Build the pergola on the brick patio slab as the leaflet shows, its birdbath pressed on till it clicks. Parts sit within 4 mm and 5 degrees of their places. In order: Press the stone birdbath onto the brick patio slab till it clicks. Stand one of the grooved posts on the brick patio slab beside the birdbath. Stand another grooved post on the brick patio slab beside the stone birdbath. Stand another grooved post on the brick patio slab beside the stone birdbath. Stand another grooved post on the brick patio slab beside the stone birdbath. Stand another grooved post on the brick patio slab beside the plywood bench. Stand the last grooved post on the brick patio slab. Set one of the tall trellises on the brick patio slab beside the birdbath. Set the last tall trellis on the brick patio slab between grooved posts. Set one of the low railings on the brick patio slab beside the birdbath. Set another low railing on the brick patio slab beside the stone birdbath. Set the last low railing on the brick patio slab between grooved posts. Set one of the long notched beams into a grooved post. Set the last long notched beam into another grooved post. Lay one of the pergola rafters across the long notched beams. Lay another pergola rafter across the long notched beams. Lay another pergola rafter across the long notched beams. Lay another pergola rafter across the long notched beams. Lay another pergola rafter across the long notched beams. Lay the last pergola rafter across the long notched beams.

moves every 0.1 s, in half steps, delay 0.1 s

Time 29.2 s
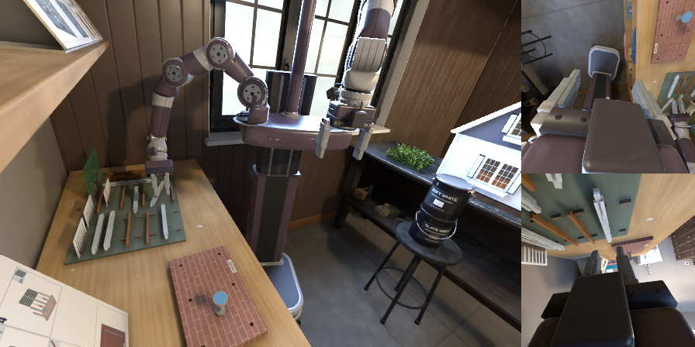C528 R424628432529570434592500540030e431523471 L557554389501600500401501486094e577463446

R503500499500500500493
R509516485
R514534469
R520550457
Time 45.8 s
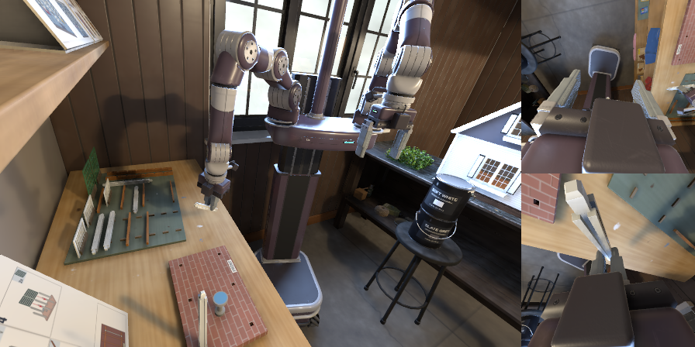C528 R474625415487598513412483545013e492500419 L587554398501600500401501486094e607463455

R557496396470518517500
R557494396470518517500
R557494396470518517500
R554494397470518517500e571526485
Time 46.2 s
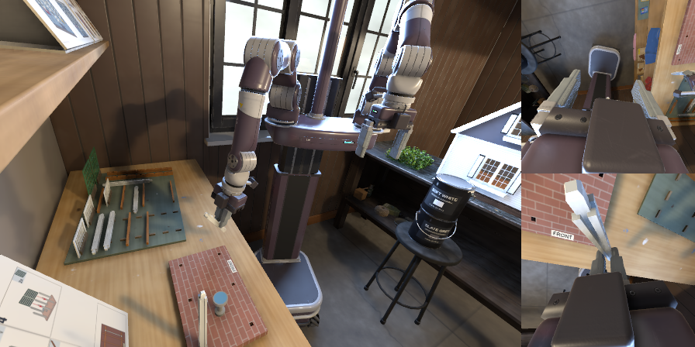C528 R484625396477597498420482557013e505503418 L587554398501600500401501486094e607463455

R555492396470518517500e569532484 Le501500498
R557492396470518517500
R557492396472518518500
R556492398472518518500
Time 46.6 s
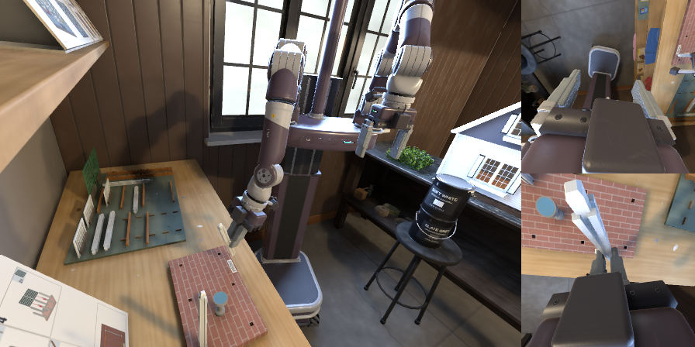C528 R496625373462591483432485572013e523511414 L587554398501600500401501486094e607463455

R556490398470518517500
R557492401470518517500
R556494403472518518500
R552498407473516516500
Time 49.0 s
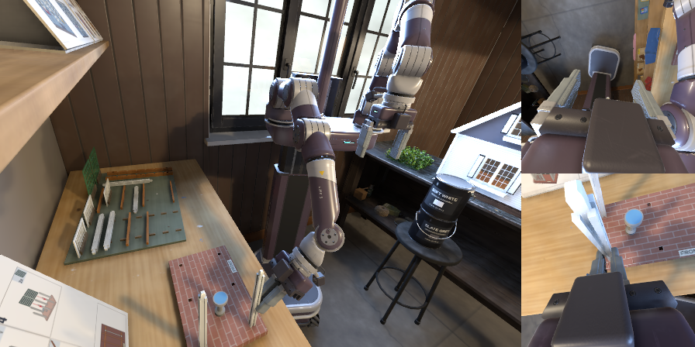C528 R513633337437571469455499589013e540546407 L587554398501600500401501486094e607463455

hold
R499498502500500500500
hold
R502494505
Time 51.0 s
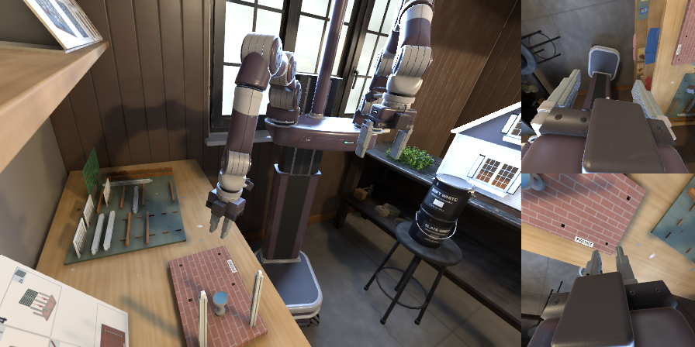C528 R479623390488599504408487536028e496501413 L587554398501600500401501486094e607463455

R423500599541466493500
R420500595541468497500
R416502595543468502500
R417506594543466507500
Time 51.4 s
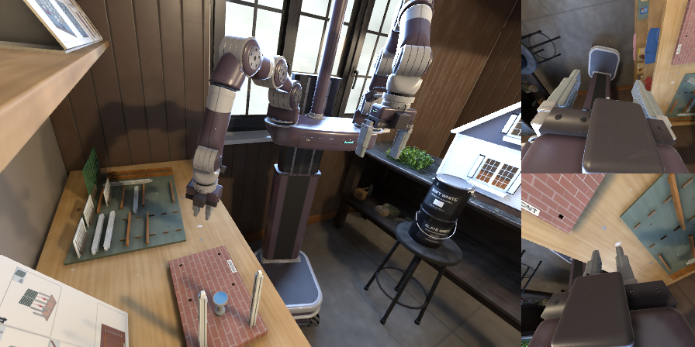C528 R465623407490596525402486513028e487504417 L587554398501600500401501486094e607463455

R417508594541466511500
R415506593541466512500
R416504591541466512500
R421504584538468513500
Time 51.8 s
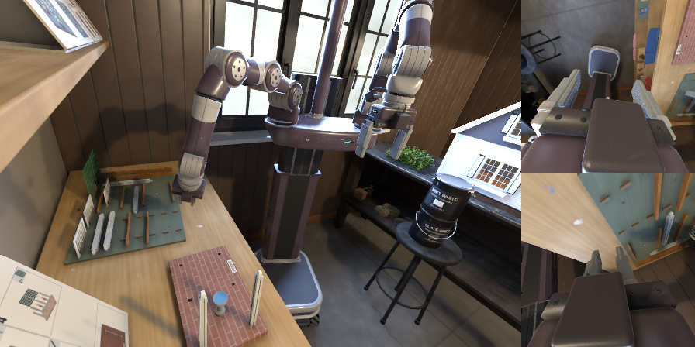C528 R447625425477585547403483485028e478512420 L587554398501600500401501486094e607463455

R436504567532474513500
R455502550524480509500
R477498527
R492498512
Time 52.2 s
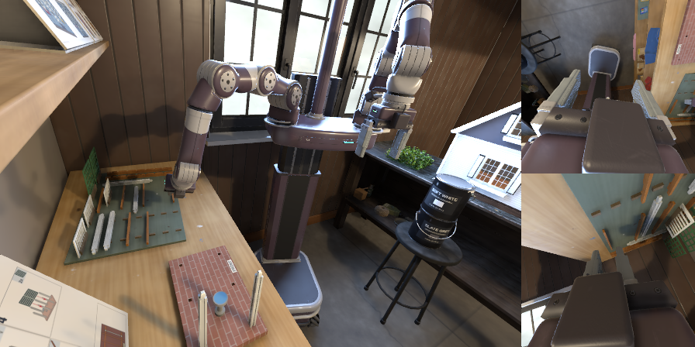C528 R434626439463572559409483463028e473520423 L587554398501600500401501486094e607463455

R500498504501498503500
R501498503
hold
hold
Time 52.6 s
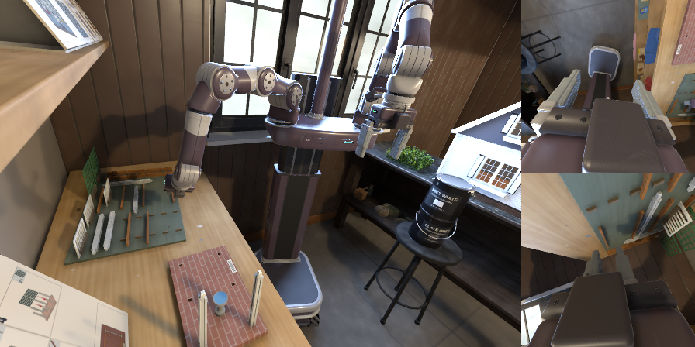C528 R433626440460570559410482461028e473520423 L587554398501600500401501486094e607463455

B498492500
B495479500
B492465500
B490455500
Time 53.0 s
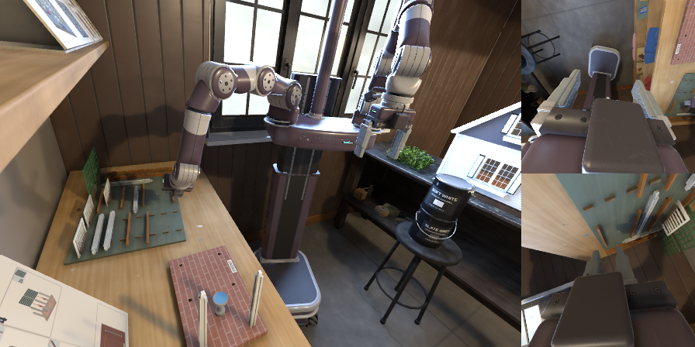C528 R430626441460570559410482460028e469521423 L585554398500600500401500486094e603463455

B489448500
B489447500
B490452500
B491461500
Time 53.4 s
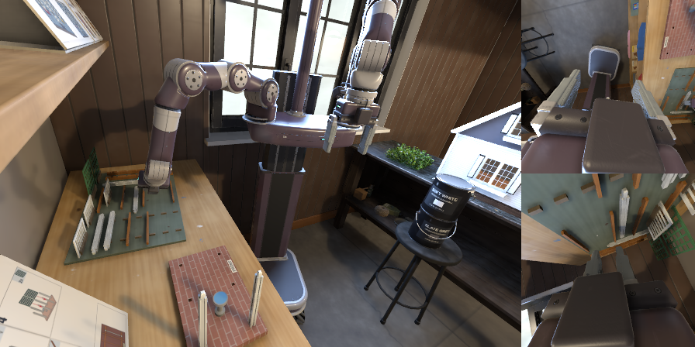C528 R405627443461570559410483461028e443521425 L559554400501600500401501486094e577463457

B494474500
hold
hold
hold
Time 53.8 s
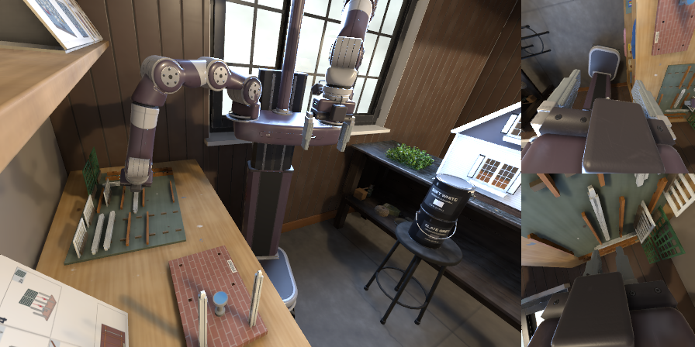C528 R396627443460570559410483461028e437520425 L550554401501600500401501486094e571463458

hold
hold
hold
hold
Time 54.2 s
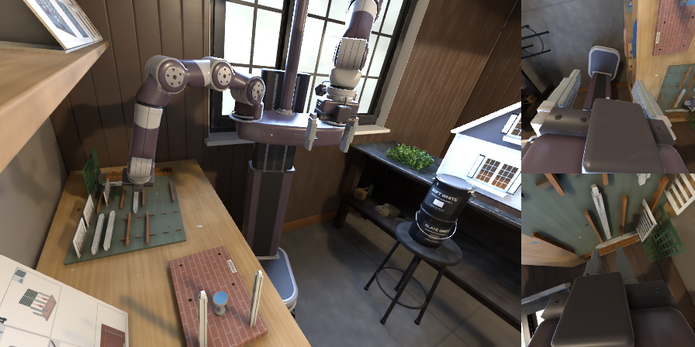C528 R397626443460570560410482460028e437521426 L552554401501600500401501486094e571463458

hold
hold
hold
hold
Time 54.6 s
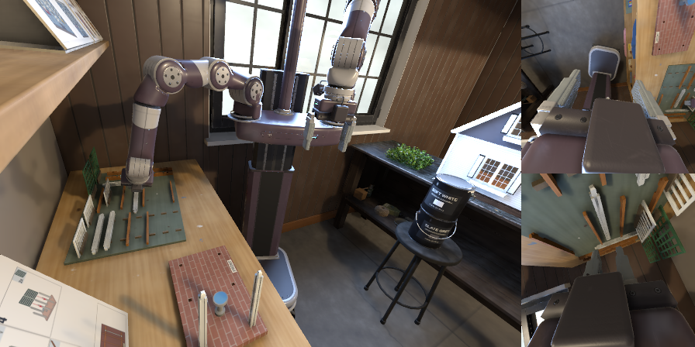C528 R396626443460570559410482461028e437520426 L551554401501600500401501486094e571463458

R494512504
R489524504
R493518501
hold
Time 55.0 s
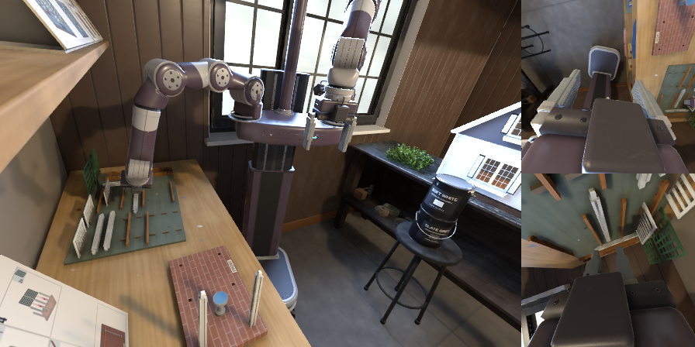C528 R395630443460570560410483461028e436524426 L551554401501600500401501486094e571463458

hold
R503498504
R499502506500500500494
R492516518
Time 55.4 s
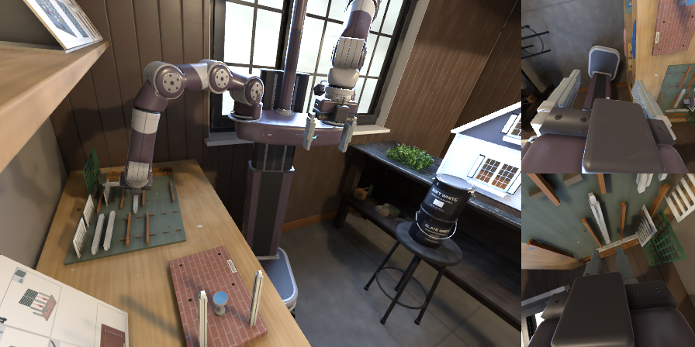C528 R395630443460570559410482461028e435525426 L551554401501600500401501486094e571463458

R485532533
R478546547
R475554554
R477550549
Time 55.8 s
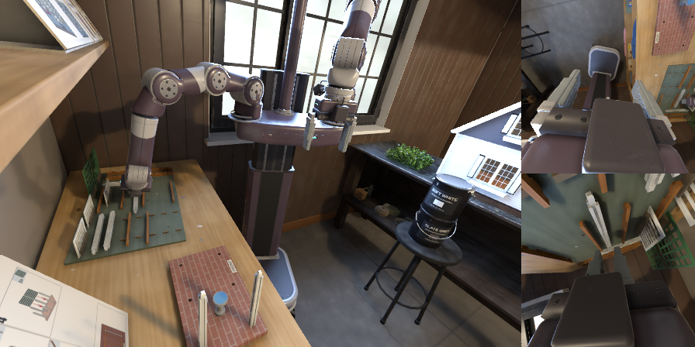C528 R391638450461570560410483461022e430533431 L551554401501600500401501486094e571463458

R480540539
R483530532
R485524526
R492514516
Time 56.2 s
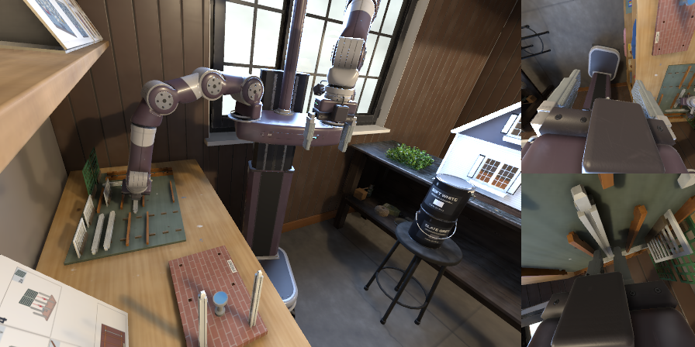C528 R387646457461570560410483461022e428539435 L551554401501600500401501486094e571463458

hold
R501500503499500502478
hold
hold
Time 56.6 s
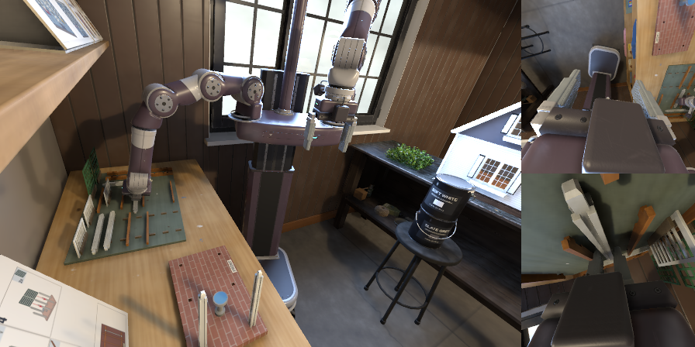C528 R386648459460570560410482461013e427541437 L551554401501600500401501486094e571463458

R499500502500500500500
hold
hold
R505478504
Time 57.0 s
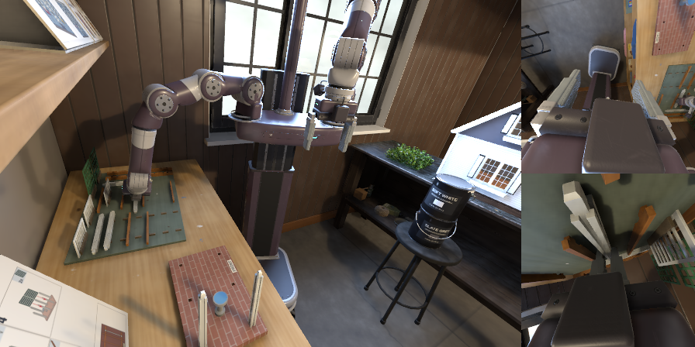C528 R386648459460570560410482461013e427541437 L551554401501600500401501486094e571463458

R511456501
R525448485492506498500
R543454465483516494500
R558460441475522493500
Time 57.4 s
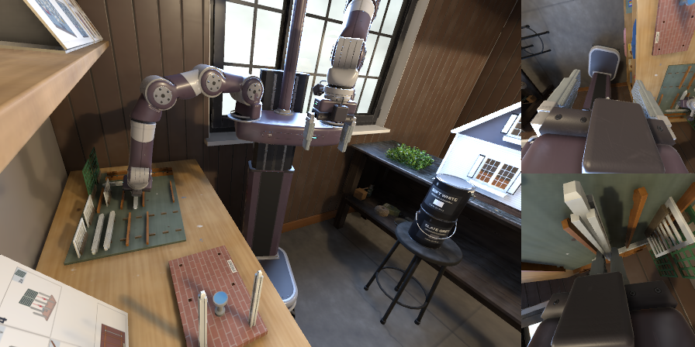C528 R389640457462572558409481464013e428530434 L551554401501600500401501486094e571463458

R570464427467528491500
R576466418463530489500
R576464417464530488500
R576464414463530489500
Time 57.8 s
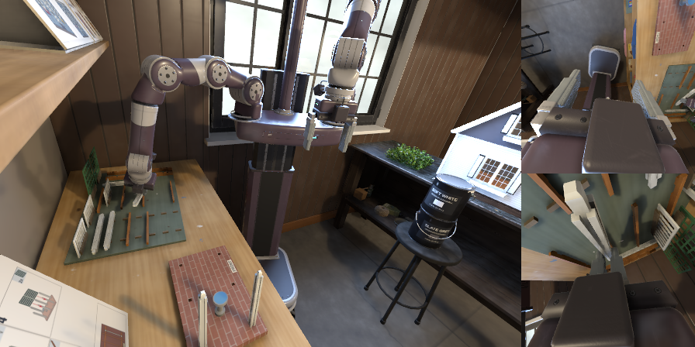C528 R403633441476585546403480486013e435515429 L551554401501600500401501486094e571463458

R576466412460532490500
R577472410461532493500
R578478408462530496500
R576486408461530499500
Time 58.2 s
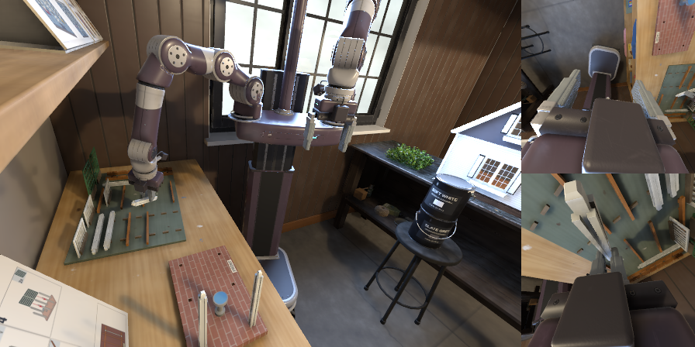C528 R417627425487595529402484509013e441507427 L551554401501600500401501486094e571463458

R575492405461530504500
R574496407462530506500
R573496406461530508500
R573494406460530510500
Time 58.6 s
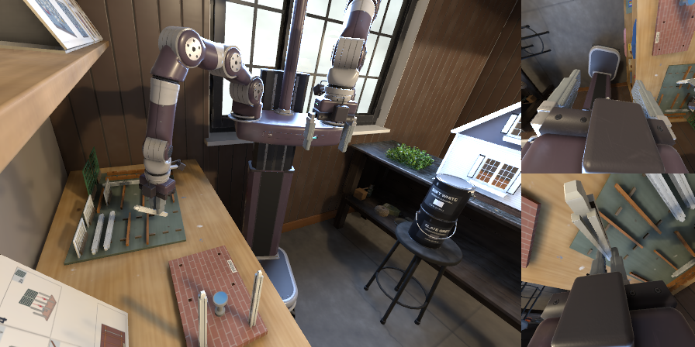C528 R431626406487599507407486534013e451502422 L551554401501600500401501486094e571463458

R574494407462530511500
R575494409464530512500
R573492410465530514500
R571492410467530520500
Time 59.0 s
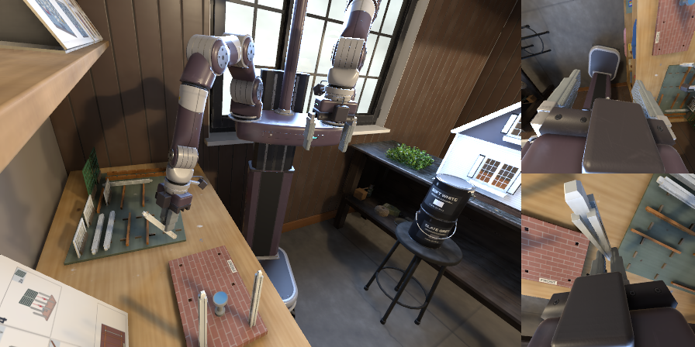C528 R448625384476596483420491559013e474509425 L551554401501600500401501486094e571463458

R571492410467528522500
R571490410469528523500
R570490411471530524500
R568492415471530524500
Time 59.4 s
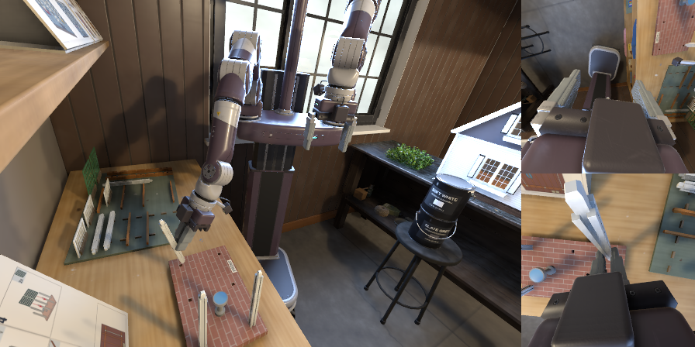C528 R459625368459587472433493574013e486519426 L551554401501600500401501486094e571463458

R564498424472526522500
R551508442478520518500
R535516463485514513500
R519512482
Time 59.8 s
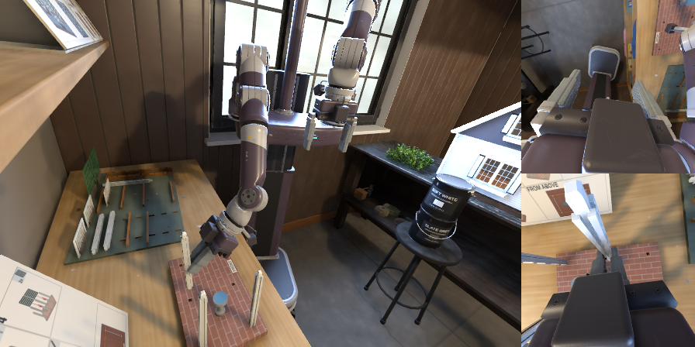C528 R472626351439573469451497587013e501537419 L551554401501600500401501486094e571463458

hold
hold
R501496503498500499500
hold
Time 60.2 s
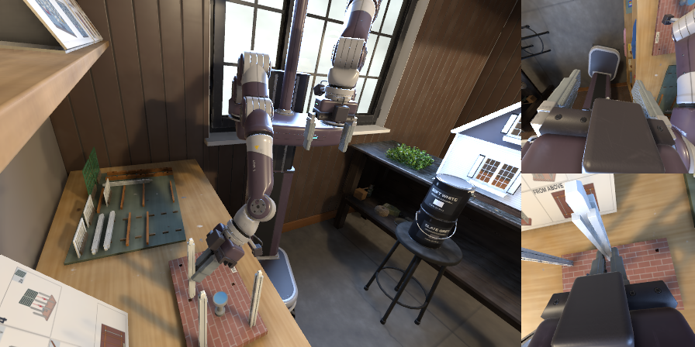C528 R473627350438572468452498588013e501539419 L551554401501600500401501486094e571463458

hold
hold
hold
R499498502
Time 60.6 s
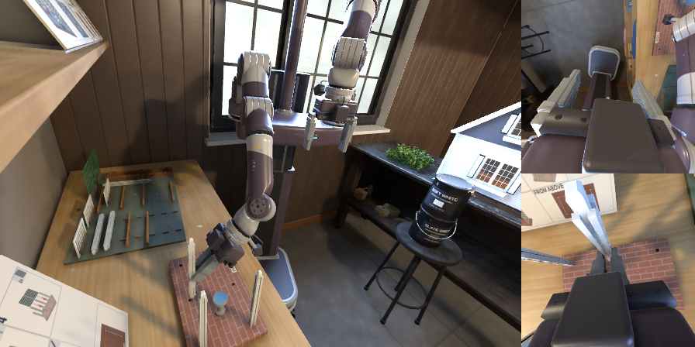C528 R473627350438572467452499588013e501539419 L551554401501600500401501486094e571463458

R498498504
hold
hold
hold
R501506503500502500500
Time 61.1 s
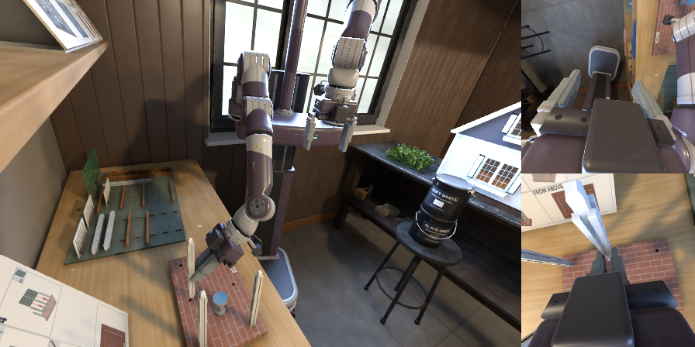C528 R473627350438572467452499588013e501539419 L551554401501600500401501486094e571463458

R501512503499504502500
R497512501
R494508499
hold
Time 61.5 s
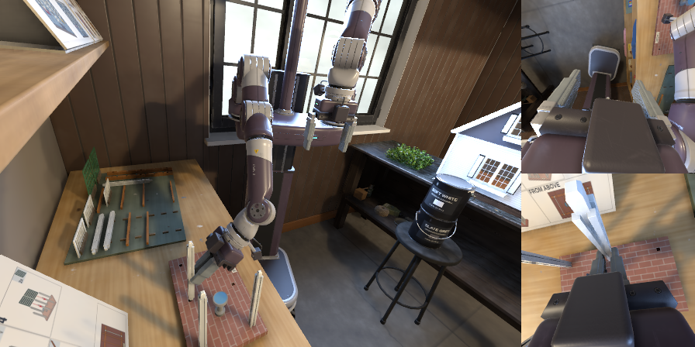C528 R472630350437571469454499589013e501542419 L551554401501600500401501486094e571463458

R497502501
R499510502
R501518503
R501516503
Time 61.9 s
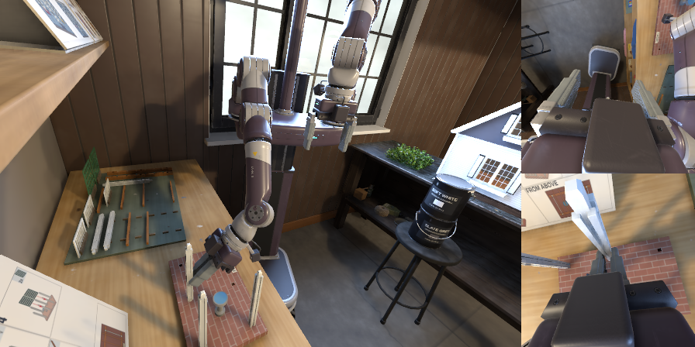C528 R472632350437571469454499589013e501543418 L551554401501600500401501486094e571463458

hold
hold
R501500503501500498512
hold
hold
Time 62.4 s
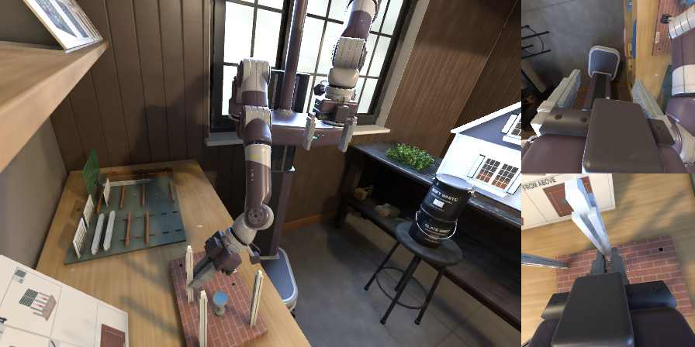C528 R472633350437571468454499589015e501545418 L551554401501600500401501486094e571463458

hold
R505494504
R517478510
R529462518
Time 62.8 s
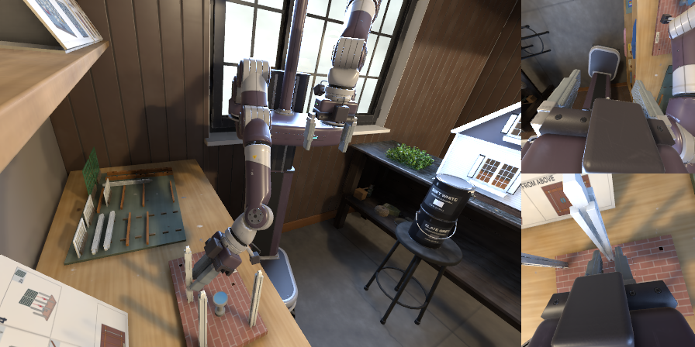C528 R472633350437571469454499589025e501544418 L551554401501600500401501486094e571463458

R525454532501506494500
R503458546502516486503
R465472556505528476500
R428486565506538468500
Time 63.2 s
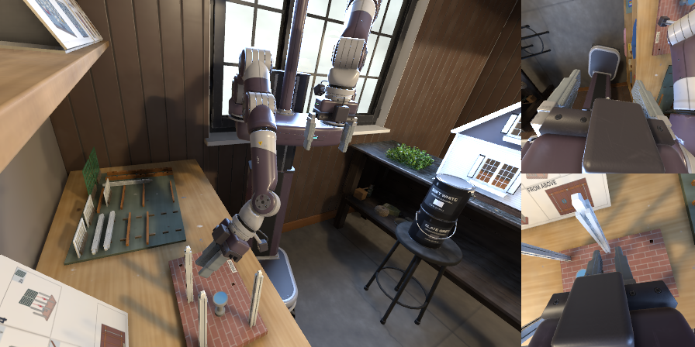C528 R476625355439574471458501591028e502534421 L551554401501600500401501486094e571463458

R410492570507542461500e427438501 Le499502497
R407494571505544460500e418440501 Le498502499
R410494570503544460500e415450507 Le501502498
R412494571502544459503
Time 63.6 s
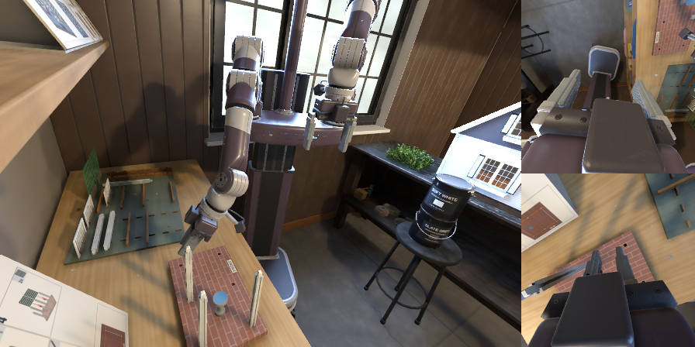C528 R460623369455589489485504599028e489521423 L551554401501600500401501486094e571463458

R412494569496544461500
R411496567492544461500
R410498564486544463500
R411500562485544462503
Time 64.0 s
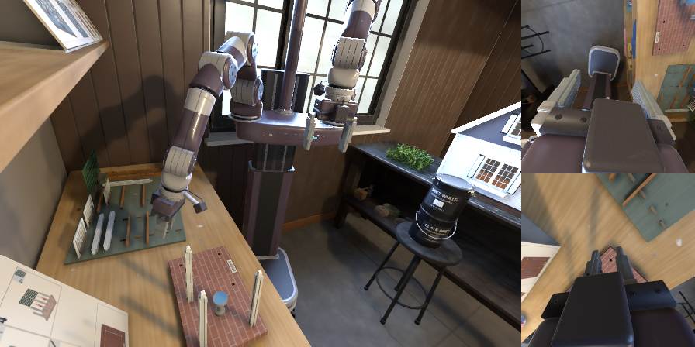C528 R439623384483599497523507597028e465513429 L551554401501600500401501486094e571463458

R412498561484544464500
R415500560480542467500
R413502559477542469500
R411504558473542472500
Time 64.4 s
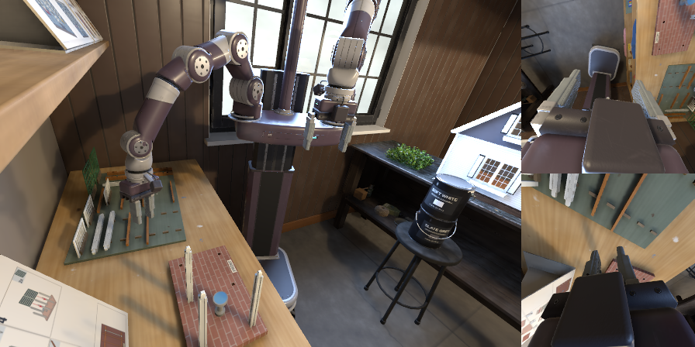C528 R423623394504599488550509586031e451513436 L551554401501600500401501486094e571463458

R408506554470542475500
R408508556467542476500
R411508553468542478500
R415508551469540481500e453562567 Le498500499
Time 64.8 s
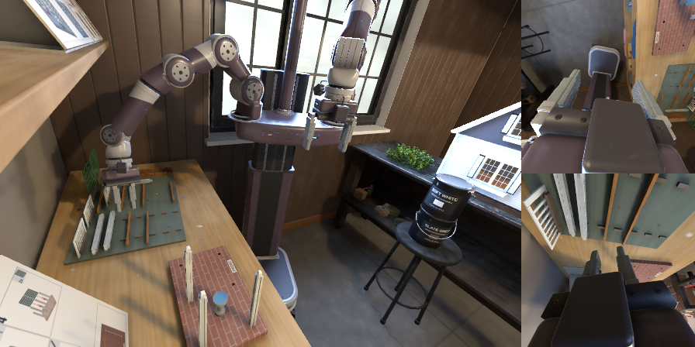C528 R404625405516592465576511564031e436521450 L551554401501600500401501486094e571463458

R432506541476532485500
R453504529483522490500
R477500516491512496500
hold
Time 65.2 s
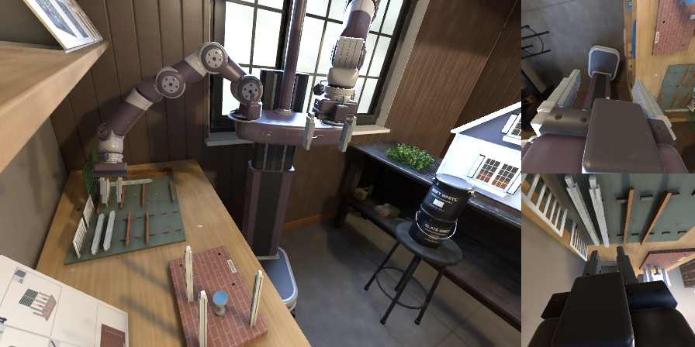C528 R388627414516582444590510541031e427532462 L551554401501600500401501486094e571463458

hold
R503498499
R501502498500500500491
R504518486
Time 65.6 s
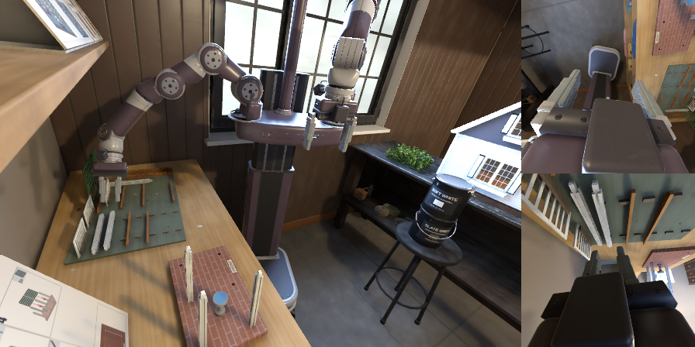C528 R388626414515581444591511540031e427532462 L551554401501600500401501486094e571463458

R508536473500502500500
R511552461
R514558456
R512556459500502500500
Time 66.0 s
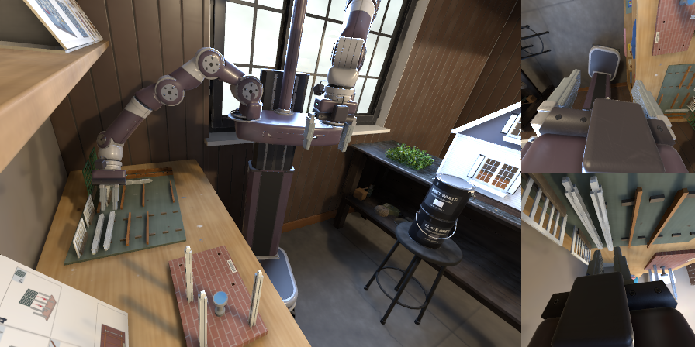C528 R389633409515581444591510540022e427538459 L551554401501600500401501486094e571463458

R512546466
R510536474
R507530479e500530485 Le497500501
R506518487e500516491
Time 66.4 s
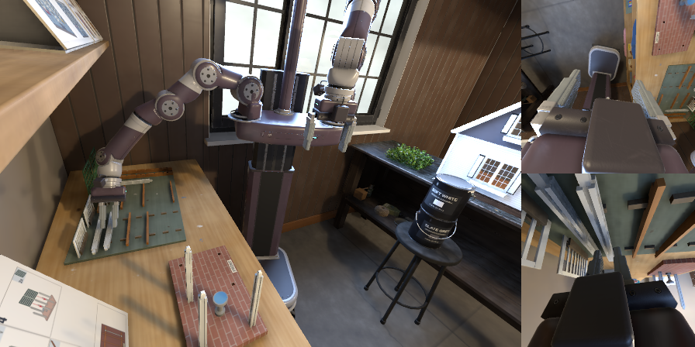C528 R391644401515582444591510539022e428549454 L551554401501600500401501486094e571463458

Re500506496
hold
R501496503499500502478
hold
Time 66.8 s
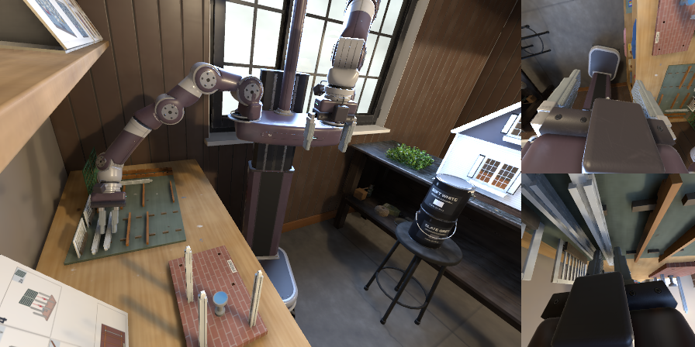C528 R391647399515582444591510539022e428551453 L551554401501600500401501486094e571463458

hold
hold
hold
hold
R505482504
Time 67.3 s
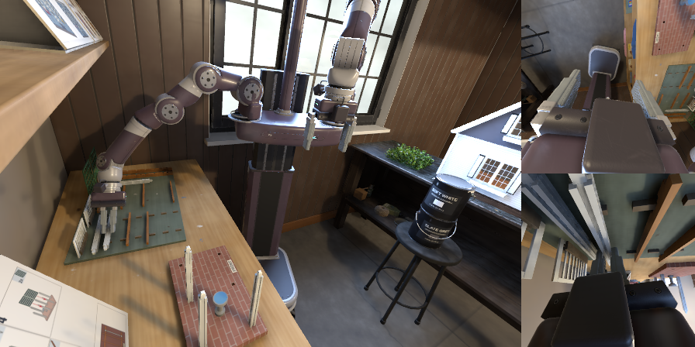C528 R391646399514581444591511539013e428551453 L551554401501600500401501486094e571463458

R507466503
R505456503500500500500
R505462503
R503474504
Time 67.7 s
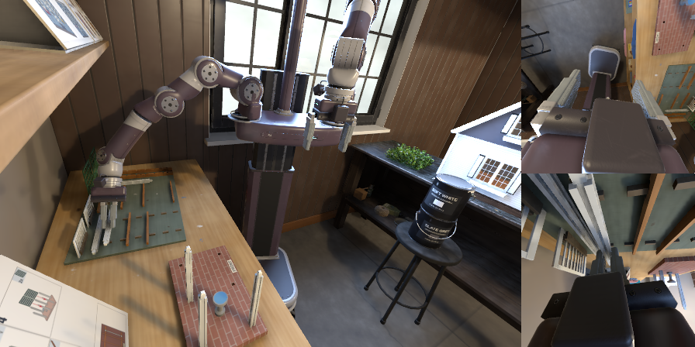C528 R392640400514582444591511539013e428543453 L551554401501600500401501486094e571463458

hold
hold
hold
B500501500
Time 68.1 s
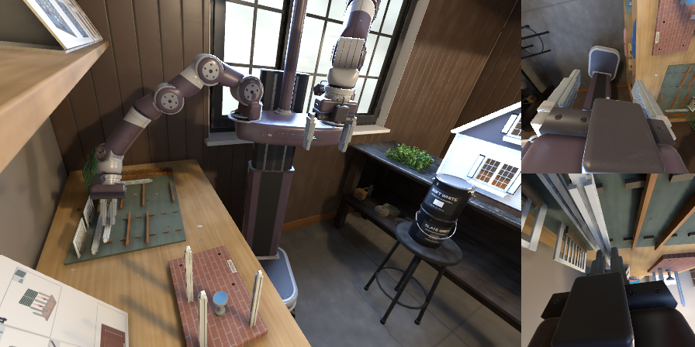C528 R392639400515582444591510539013e428542453 L551554401501600500401501486094e571463458

B497509500
B491523500
B486537500
B483546500
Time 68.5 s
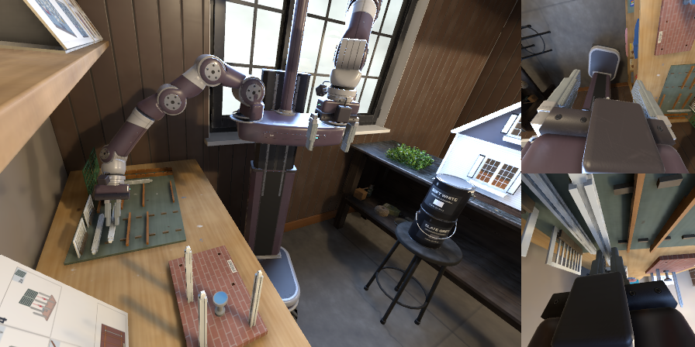C528 R397640402515582444591510539013e432542455 L555554403501600501401502486094e575463460

B482549500
B484544500
B489531500
B495515500
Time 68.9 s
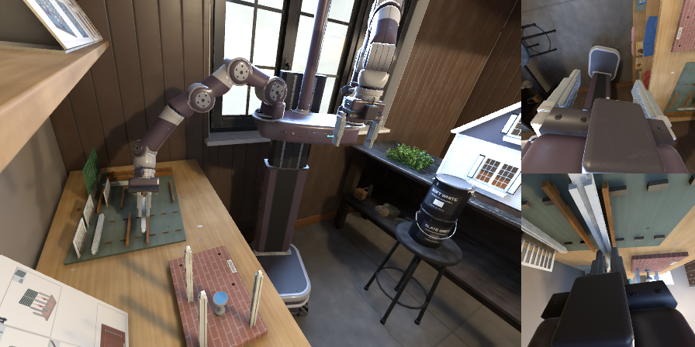C528 R418637414514581444591511539013e452542466 L578553415500600500401500486094e595463471

hold
hold
hold
hold
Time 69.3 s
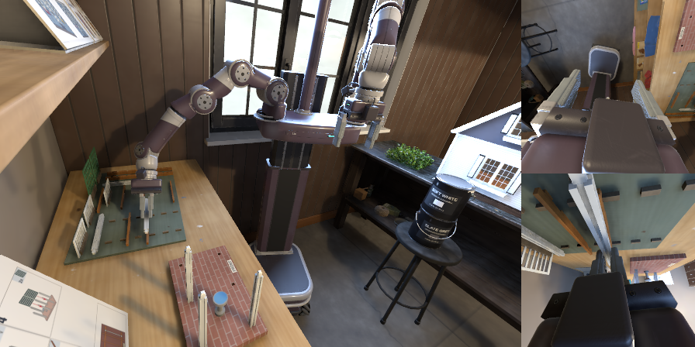C528 R417639413515582444592510539013e453542467 L575554414501600500401501486094e596463471

hold
hold
hold
hold
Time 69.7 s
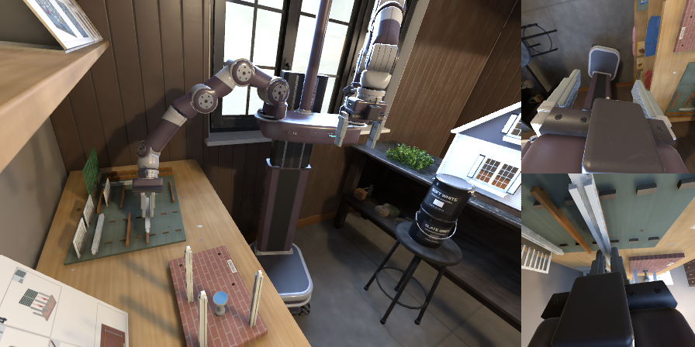C528 R418638413514582444591511539013e453542467 L577554415501600500401501486094e596463471

hold
hold
R520488496506492505500
R535480487513484510500
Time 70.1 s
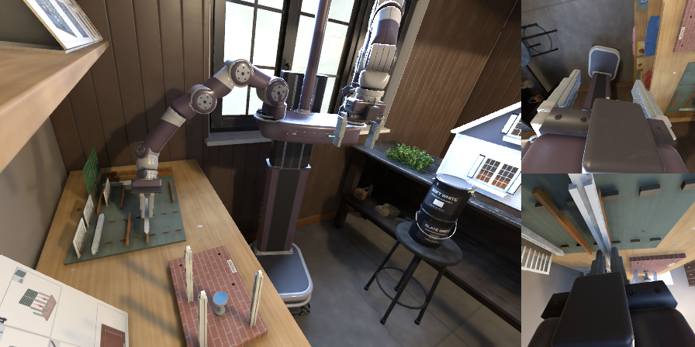C528 R418638413515583445591511541013e454541466 L576554414501600500401501486094e596463471

R554470479523472517500
R569462470530464521500
R578456466536460523500
R580454465538458527500
